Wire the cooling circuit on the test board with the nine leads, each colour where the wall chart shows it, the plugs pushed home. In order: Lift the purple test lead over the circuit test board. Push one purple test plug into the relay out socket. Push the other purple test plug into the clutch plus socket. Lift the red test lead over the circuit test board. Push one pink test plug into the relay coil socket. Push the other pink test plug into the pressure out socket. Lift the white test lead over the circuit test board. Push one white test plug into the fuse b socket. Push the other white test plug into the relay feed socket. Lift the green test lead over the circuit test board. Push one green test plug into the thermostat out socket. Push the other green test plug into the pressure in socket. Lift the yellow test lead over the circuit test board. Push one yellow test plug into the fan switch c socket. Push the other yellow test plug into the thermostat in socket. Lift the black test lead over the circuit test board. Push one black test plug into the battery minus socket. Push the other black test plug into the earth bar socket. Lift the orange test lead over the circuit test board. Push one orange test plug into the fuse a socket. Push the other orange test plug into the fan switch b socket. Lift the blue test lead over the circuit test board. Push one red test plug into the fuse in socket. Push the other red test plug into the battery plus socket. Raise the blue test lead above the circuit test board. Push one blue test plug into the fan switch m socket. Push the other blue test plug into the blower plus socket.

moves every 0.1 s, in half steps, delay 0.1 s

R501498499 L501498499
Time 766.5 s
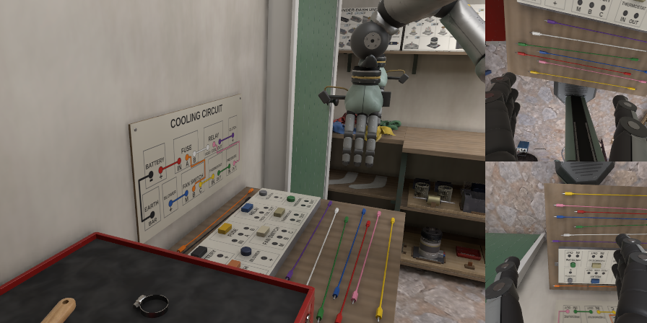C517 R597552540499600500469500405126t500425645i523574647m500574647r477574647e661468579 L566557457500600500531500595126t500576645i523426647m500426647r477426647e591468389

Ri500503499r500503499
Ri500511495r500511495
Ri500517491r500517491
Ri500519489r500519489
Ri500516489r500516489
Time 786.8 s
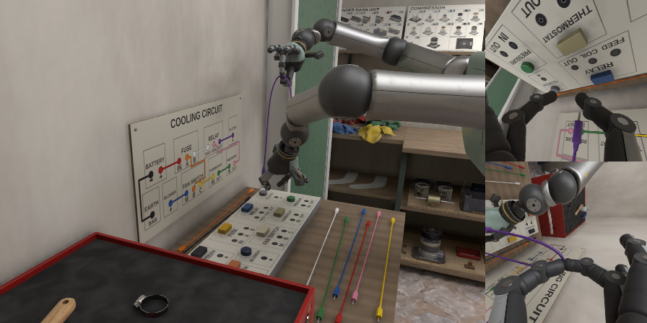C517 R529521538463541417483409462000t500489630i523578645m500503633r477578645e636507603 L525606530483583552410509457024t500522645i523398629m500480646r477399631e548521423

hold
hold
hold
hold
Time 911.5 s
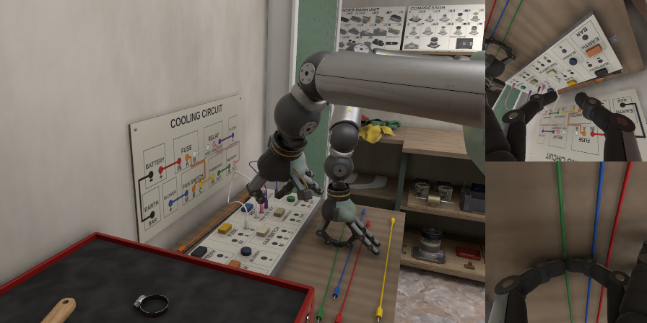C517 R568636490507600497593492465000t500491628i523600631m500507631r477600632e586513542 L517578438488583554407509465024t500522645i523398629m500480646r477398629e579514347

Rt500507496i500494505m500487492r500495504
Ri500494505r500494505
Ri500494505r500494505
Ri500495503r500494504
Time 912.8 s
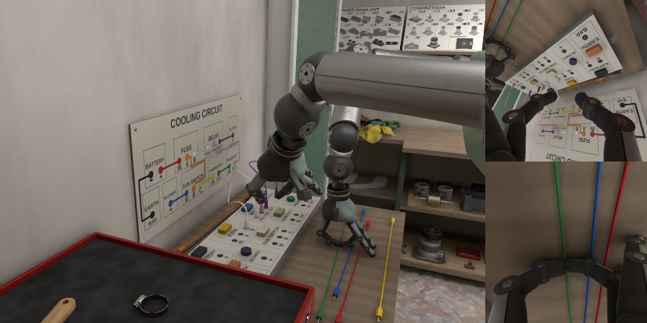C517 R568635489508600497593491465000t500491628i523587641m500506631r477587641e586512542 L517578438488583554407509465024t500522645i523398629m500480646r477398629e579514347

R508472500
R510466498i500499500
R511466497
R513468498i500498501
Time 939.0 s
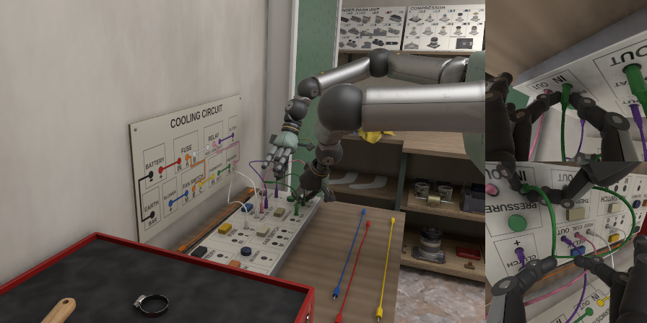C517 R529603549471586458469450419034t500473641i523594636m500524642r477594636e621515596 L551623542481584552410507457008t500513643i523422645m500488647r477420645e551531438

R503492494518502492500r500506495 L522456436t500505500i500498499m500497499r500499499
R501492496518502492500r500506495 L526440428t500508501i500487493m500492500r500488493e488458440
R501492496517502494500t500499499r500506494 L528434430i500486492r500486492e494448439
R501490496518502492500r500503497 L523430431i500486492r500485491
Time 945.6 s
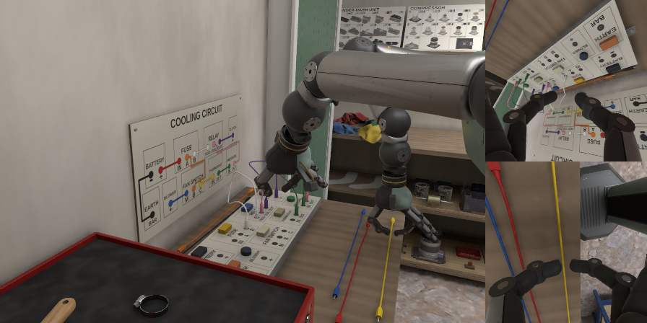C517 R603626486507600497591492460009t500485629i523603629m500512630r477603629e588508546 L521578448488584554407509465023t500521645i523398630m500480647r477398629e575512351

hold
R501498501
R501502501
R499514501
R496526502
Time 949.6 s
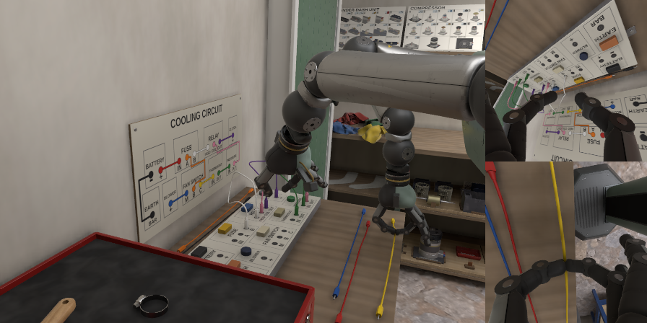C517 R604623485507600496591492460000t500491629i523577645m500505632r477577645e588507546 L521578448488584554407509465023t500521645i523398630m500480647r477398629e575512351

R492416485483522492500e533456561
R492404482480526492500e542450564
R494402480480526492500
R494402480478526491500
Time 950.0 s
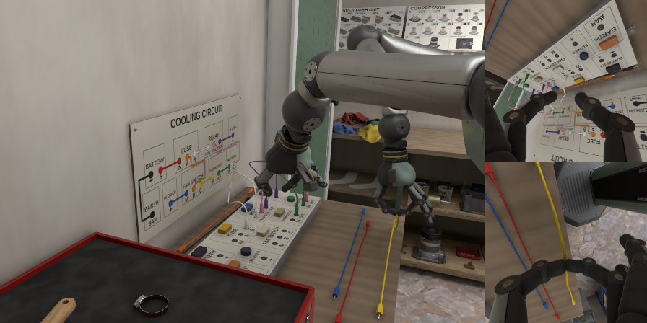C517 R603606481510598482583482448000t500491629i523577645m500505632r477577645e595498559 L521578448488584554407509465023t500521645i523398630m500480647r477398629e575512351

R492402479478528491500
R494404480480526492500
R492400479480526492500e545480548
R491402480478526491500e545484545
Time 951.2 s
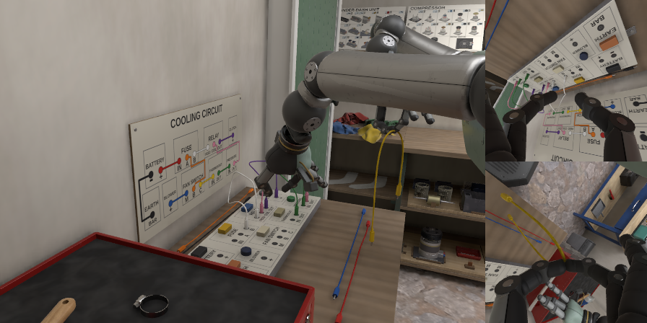C517 R590547472501576436536439429000t500491629i523577645m500505632r477577645e622492589 L521578448488584554407509465023t500521645i523398630m500480647r477398629e575512351

R439460530480526492500e525522526
R433464533480528492500e521526525
R430466533480528492500e515528522
R429466535479528494500e513526518
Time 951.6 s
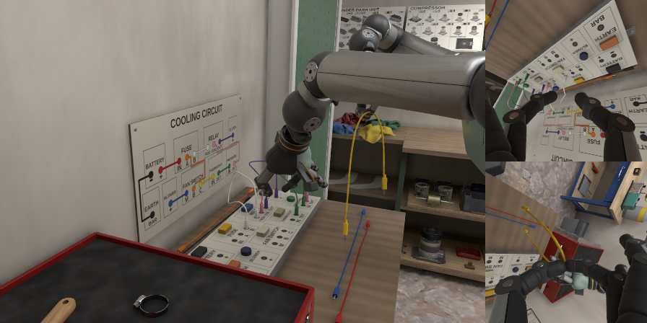C517 R575538478491566425518427434000t500491629i523577645m500505632r477577645e628497596 L521578448488584554407509465023t500521645i523398630m500480647r477398629e575512351

R428464536479526494500
R430466536480526492500 L510504510
R432466535480528492500 L519516526
R433468533480526492500 L530528542500496500500
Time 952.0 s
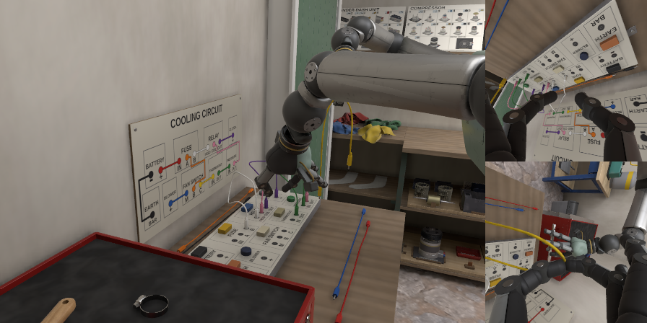C517 R559530486479554419500417445000t500491629i523577645m500505632r477577645e630503599 L522578449488584554407509465023t500521645i523398630m500480647r477398629e575512351

R440470532481524493500 L540538554
R446472529483522495500e500510503 L544542561500496500500
R454476523487518496500 L544542564501494501500
R469482515491512497500 L544542564501494501500e464506541
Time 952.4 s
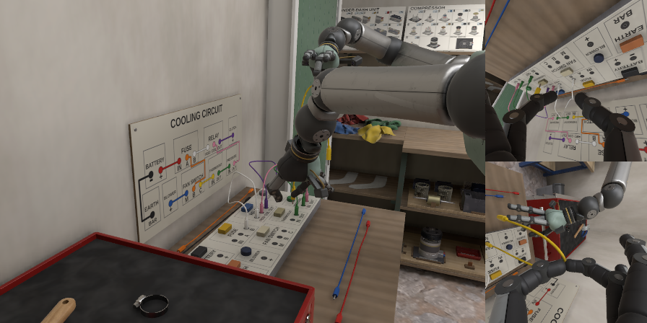C517 R545524493467544417486410458000t500491629i523577645m500505632r477577645e630506600 L529586460486584553408509462023t500521645i523398630m500480647r477398629e570514355

R489492506496506499500 L543542562500494500500e461502551
L539544564500496500500
L527544564501496501500
L515542560
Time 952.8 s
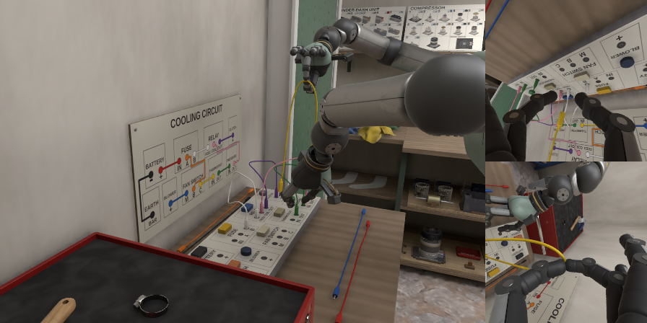C517 R540522495463541417483409463000t500491629i523577645m500505632r477577645e629507600 L537596474484584552410509458023t500521645i523398630m500480647r477398629e562515366

L499536551
L491528541
L490522531500500500500
L492514520
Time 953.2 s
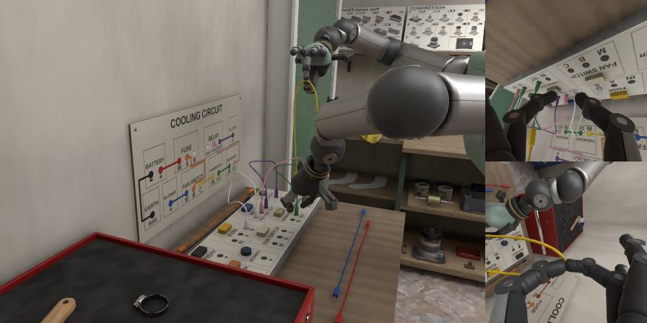C517 R540522495463541417483409463000t500491629i523577645m500505632r477577645e630507600 L538604485483584552410509457023t500521645i523398630m500480647r477398629e555519377

L497504509
hold
hold
hold
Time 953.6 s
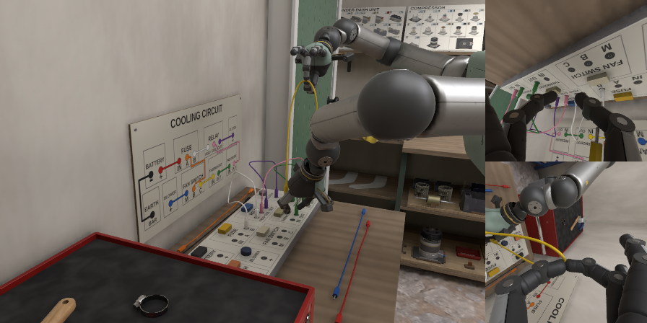C517 R540522495463541417483409463000t500491629i523577645m500505632r477577645e630507600 L536606488483584552410509457023t500521645i523398630m500480647r477398629e554520381

R503498500
L501498499
hold
hold
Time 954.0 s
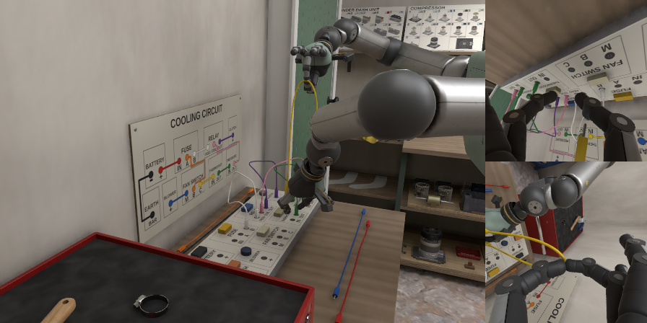C517 R540521495463541417483409463000t500491629i523577645m500505632r477577645e630507600 L536606488483584552410509457023t500521645i523398630m500480647r477398629e554520380

L501498499
hold
hold
hold
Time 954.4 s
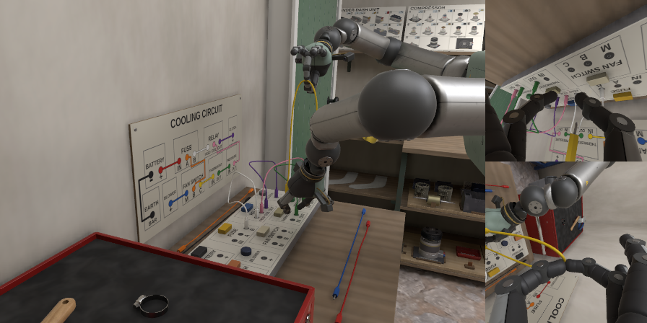C517 R540521495463541417483409463000t500491629i523577645m500505632r477577645e630507600 L536606488483584552410509457023t500521645i523398630m500480647r477398629e554520380

hold
hold
hold
hold
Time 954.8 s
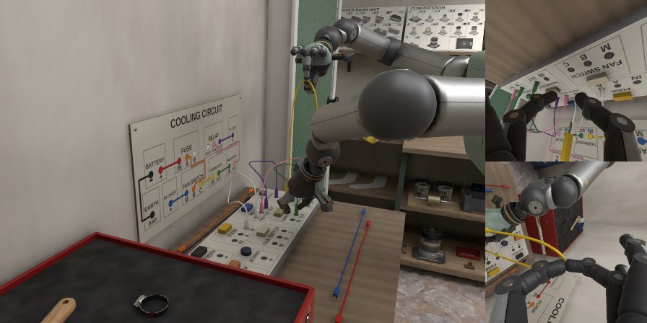C517 R540521495463541417483409463000t500491629i523577645m500505632r477577645e630507600 L536606488483584552410509457023t500521645i523398630m500480647r477398629e554520380

hold
hold
hold
hold
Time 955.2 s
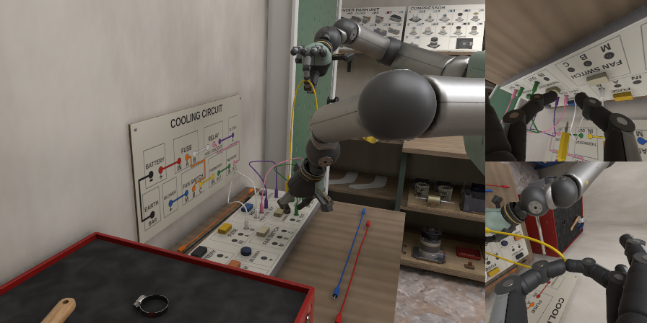C517 R540521495463541417483409463000t500491629i523577645m500505632r477577645e630507600 L536606488483584552410509457023t500521645i523398630m500480647r477398629e554520380

hold
hold
hold
hold
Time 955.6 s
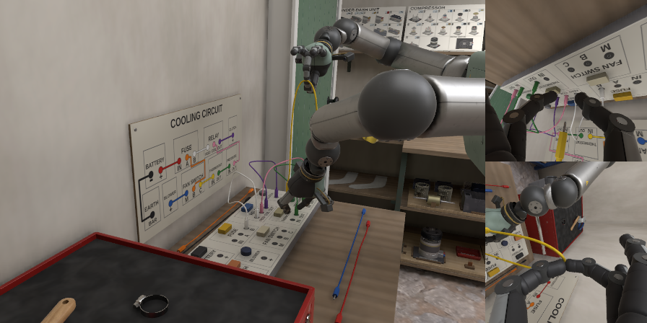C517 R540521495463541417483409463000t500491629i523577645m500505632r477577645e630507600 L536606488483584552410509457023t500521645i523398630m500480647r477398629e554520380

hold
hold
hold
hold
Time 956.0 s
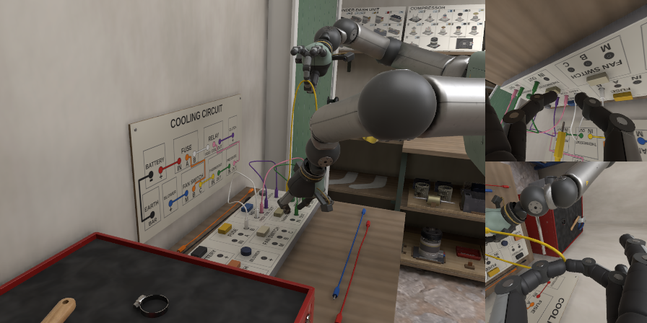C517 R540521495463541417483409463000t500491629i523577645m500505632r477577645e630507600 L536606488483584552410509457023t500521645i523398630m500480647r477398629e554520380

hold
hold
hold
hold
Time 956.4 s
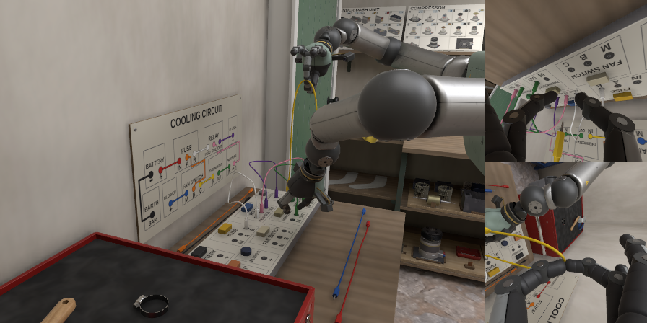C517 R540521495463541417483409463000t500491629i523577645m500505632r477577645e630507600 L536606488483584552410509457023t500521645i523398630m500480647r477398629e554520380

hold
L497492500500514500500
L493484502500526500500e500486503
L490478502500532500500
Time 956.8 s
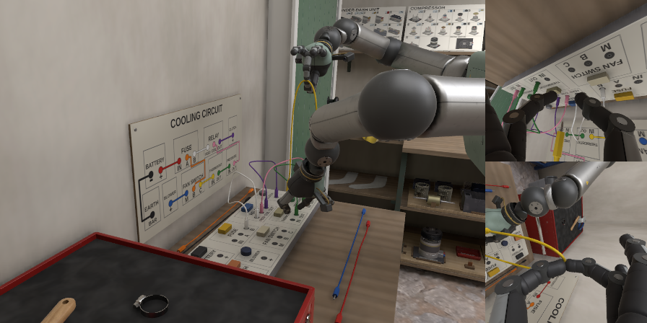C517 R540521495463541417483409463000t500491629i523577645m500505632r477577645e630507600 L536606488485584553408509461023t500521645i523398630m500480647r477398629e554520380

L492478503500536500500
L492480503500538500500
L490480505500538500500
L490478505500538500500
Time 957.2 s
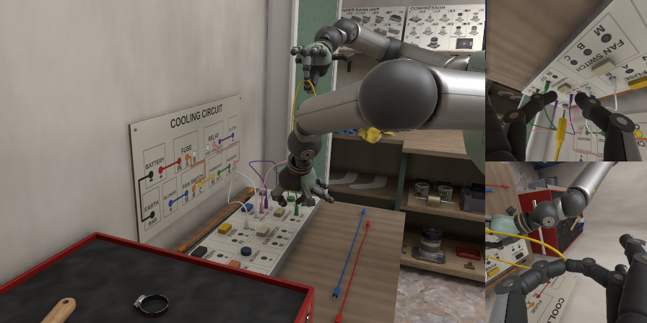C517 R540521495463541417483409463000t500491629i523577645m500505632r477577645e630507600 L534602489500584555401509486023t500521645i523398630m500480647r477398629e554517381

L490478505500536500500
L490478505500536500500
L493478507500536500500
L493476513500534500500
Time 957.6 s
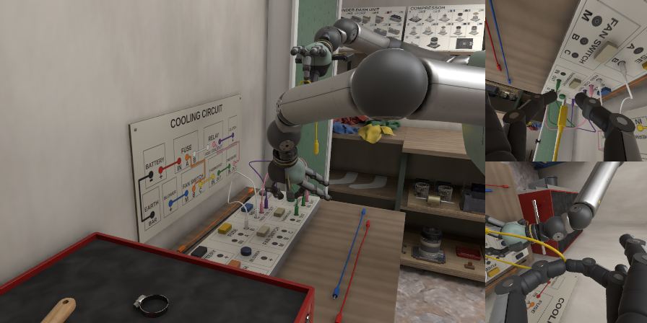C517 R540521495463541417483409463000t500491629i523577645m500505632r477577645e630507600 L532597490515584553401509514023t500521645i523398630m500480647r477398629e553513387

L496476519500532500500
L505480524500520500500
L511486527500508500500e495488534
L510492515
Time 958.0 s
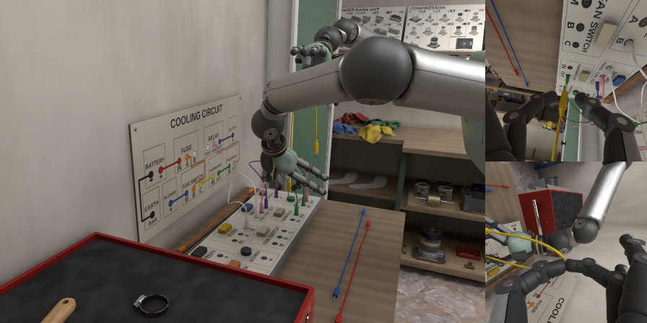C517 R540522495463541417483409463000t500491629i523577645m500505632r477577645e630507600 L531592494527583548407509536023t500521645i523398630m500480647r477398629e551509396

hold
hold
hold
L503498500t500498500m500502500
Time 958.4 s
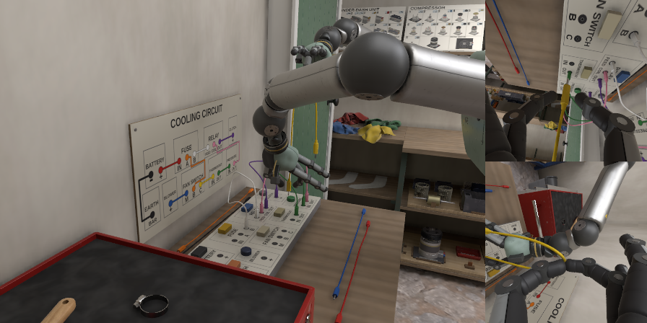C517 R540521495463541417483409463000t500491629i523577645m500505632r477577645e630507600 L532592496527583548407509536023t500521645i523398630m500480647r477398629e551508398

L504496501t500495500m500506500
hold
L503498500t500495500m500506500
Lt500495500m500506500
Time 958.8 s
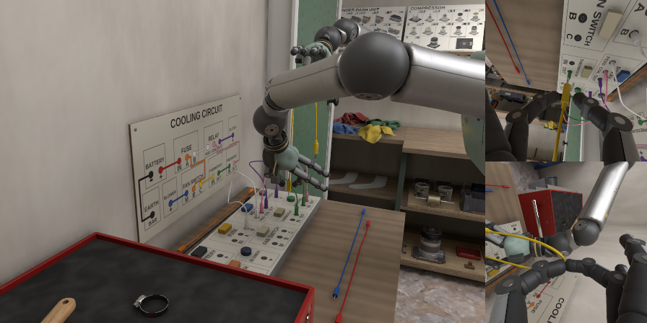C517 R540521495463541417483409463000t500491629i523577645m500505632r477577645e630507600 L532591496527583548407509536016t500518645i523398630m500484647r477398629e551508398

L504500498t500495500m500506500
L503502497t500495500m500506500
R501502499 L501504499t500496498m500508496
R501516499 L501512499501490501500t500487494i500503503m500522488r500503503
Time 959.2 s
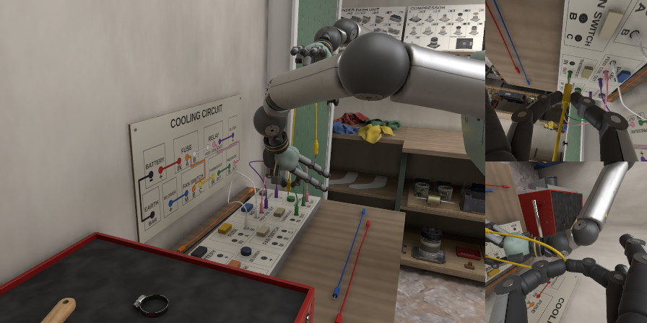C517 R540521495463541417483409463000t500491629i523577645m500505632r477577645e630507600 L532592496527583548407509536007t500514645i523398630m500489648r477398629e551508397

R500532500 L501524499501478501500t500478488i500506505m500534478r500506505
R499542499 L500534497501468501500t500476486i500506505m500536476r500506505
R499546499 L499538499503464500500t500476486i500506505r500506505
R499548499 L501542499503464500500t500476487i500506505r500506505
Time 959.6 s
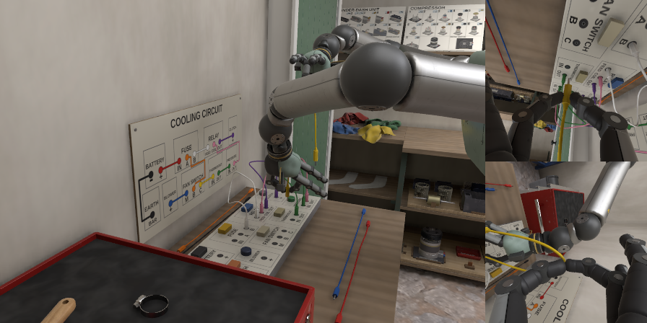C517 R540528495463541417483409463000t500491629i523577645m500505632r477577645e629510601 L532597496519583552403508522004t500512644i523402634m500491646r477402633e551513393

R499548499 L501546499503466500500i500507505r500507505
R500552500e496520502 L500550500503470500500m500536476r500507504
R500554500e497520503 L500554500503474500500r500507504
R500550500e496522502 L501552499500484500500i500504502r500507504
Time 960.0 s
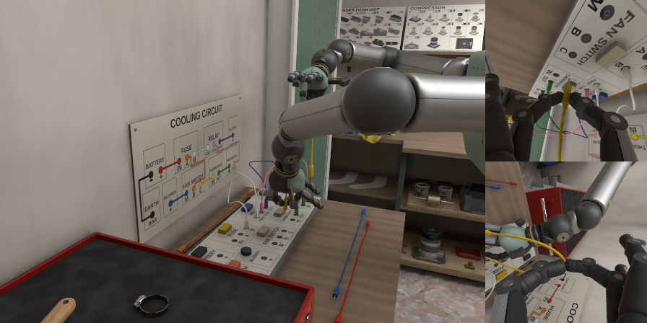C517 R539539495463541417483409463000t500491629i523577645m500505632r477577645e629515601 L531607496505582557400508497003t500512644i523410639m500491646r477410639e551521389

R501540499e496520502 L501540499i500504502r500507504
R503522500e496514499 L501522499i500504503r500507504
R503506500e499504501 Li500505503
Re499500501 Li500503502
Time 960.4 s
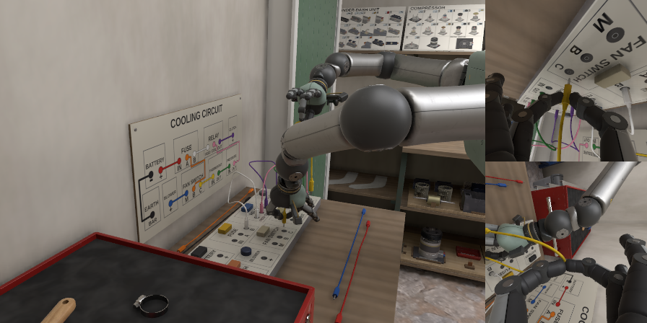C517 R538548496463541417483409463000t500491629i523577645m500505632r477577645e628518601 L531616496501582557401508490003t500512644i523414641m500491646r477418643e551527389

Lt500477488i500499499
L503498500i500499499
hold
Li500502501
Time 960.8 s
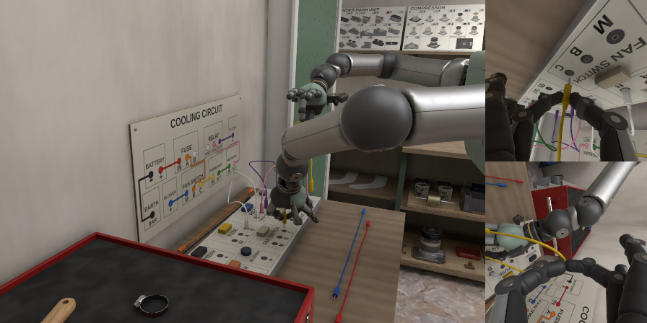C517 R538548496463541417483409463000t500491629i523577645m500505632r477577645e628518601 L531616496501582557401508490003t500512644i523416643m500491646r477421645e551527389

R503498497 L503498500
Li500503501
hold
R501498499
Li500503501
R501502499 L501500499
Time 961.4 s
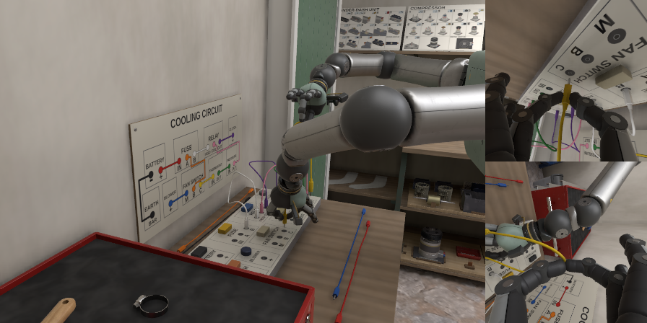C517 R538548495463541417483409463000t500491629i523577645m500505632r477577645e628518601 L531616496501582557401508490003t500512644i523420644m500491646r477421645e551527390

R503506500 L503506494500500497500
R503508500 L503508494
R501508499 L501508499
R501506499 L500506503
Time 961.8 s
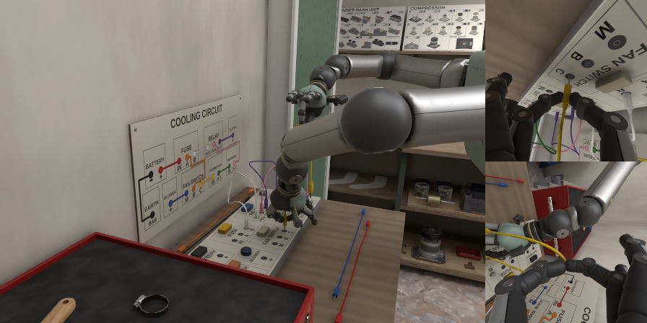C517 R538550495463541417483409463000t500491629i523577645m500505632r477577645e628519601 L531618495503582557401510490003t500512644i523422645m500491646r477421645e551527389

R503506500 L502506504
R503506500 L503506503
R504504498 L503504500
R504506498 L503506497
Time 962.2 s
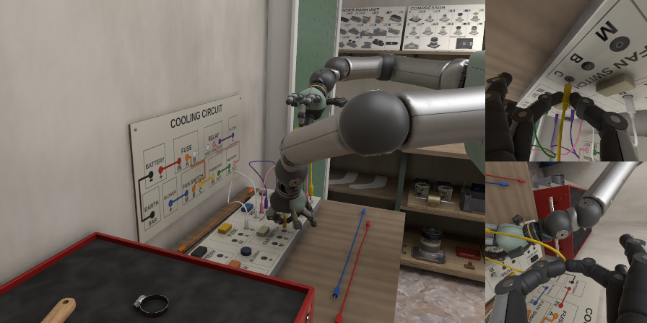C517 R538551495462541417483409463000t500491629i523577645m500505632r477577645e628520601 L531620496503582557401510490003t500512644i523422645m500491646r477421645e551528390

R501508499 L501510496e496500507
R501510499e497502500 L501514496
R501512499 L503516497
R500508500 L503516497
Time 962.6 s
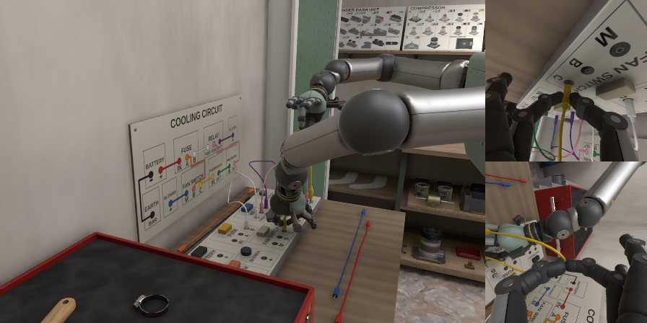C517 R538553495462541417483409463000t500491629i523577645m500505632r477577645e628521601 L531621496502582557401510491003t500512644i523422645m500491646r477421645e550528391

L503520494
R501500499 L501522493
R501500499 L501526493
L503522494
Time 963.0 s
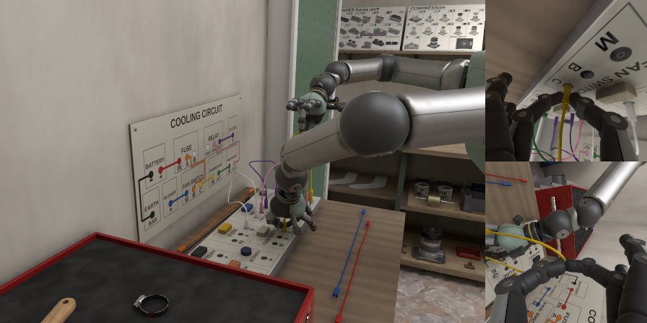C517 R539555495462541417483409463000t500491629i523577645m500505632r477577645e628521601 L531623496502582558401509491003t500512644i523422645m500491646r477421645e550529391

hold
L503514494
L503506497
L503500497
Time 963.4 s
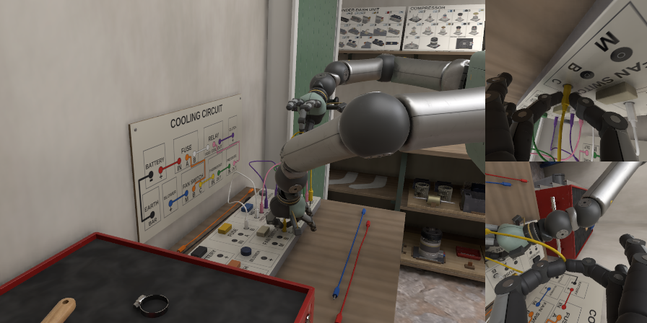C517 R538555495462541417483409463000t500491629i523577645m500505632r477577645e628521601 L531623496502582558401509491003t500511644i523422645m500490646r477421645e550529391

L503494497
hold
L501498499
L501500499
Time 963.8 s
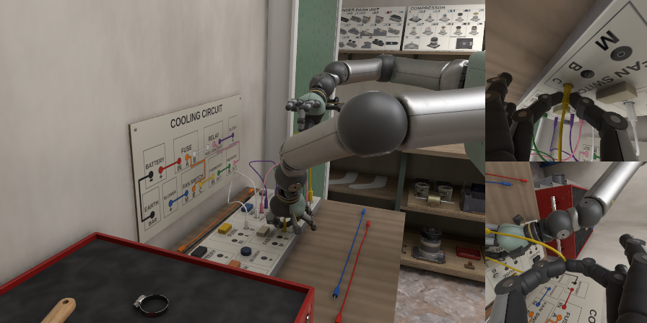C517 R538555495463541417483409463000t500491629i523577645m500505632r477577645e628521601 L531623496503582557401510490003t500512644i523422645m500491646r477421645e550529391

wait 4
Lt500488494m500520490
Lt500499500m500501500
Lt500501500m500499500
hold
Lt500501499m500500499
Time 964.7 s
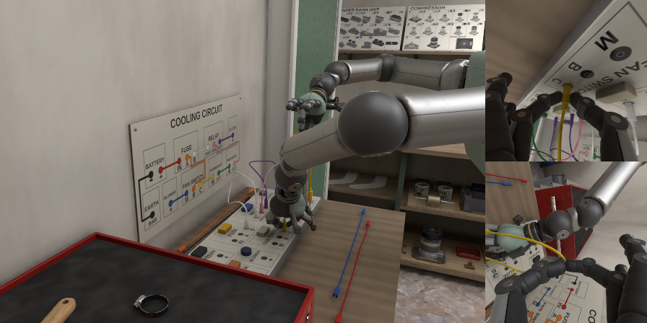C517 R538555495463541417483409463000t500491629i523577645m500505632r477577645e628521601 L531623496502582557401510490007t500513644i523422645m500488647r477421645e550529391

Lt500501500
Lt500505500i500498499m500496500r500498499
Lt500510501i500488494m500491500r500488493
Lt500508501i500483491r500483489
Lt500504500i500484490m500495500r500483489
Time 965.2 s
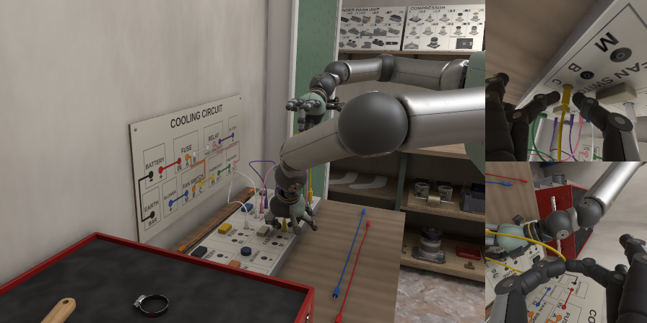C517 R538555495463541417483409463000t500491629i523577645m500505632r477577645e628521601 L531623496503582557401510490019t500519645i523415642m500483646r477414642e550529391

Lt500501500i500489492m500499500r500488491
Li500493494r500493494
Li500492493r500497497
L503498497
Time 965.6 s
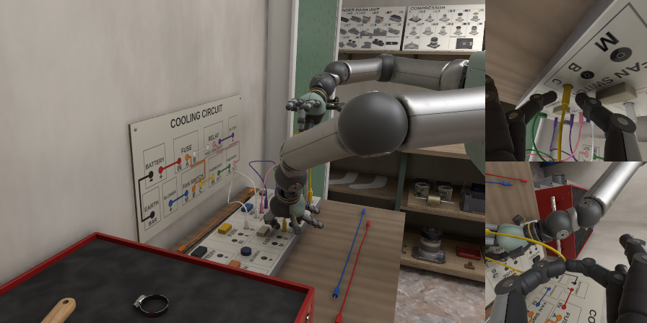C517 R538555495463541417483409463000t500491629i523577645m500505632r477577645e628521601 L531623496503582557401510490024t500522645i523402634m500480646r477402633e550529391

R500498500 L502492483i500496496
R496498502 L504484460500498500500i500497497
L521478443500490500500i500497497
R501498499 L548476438499478501500
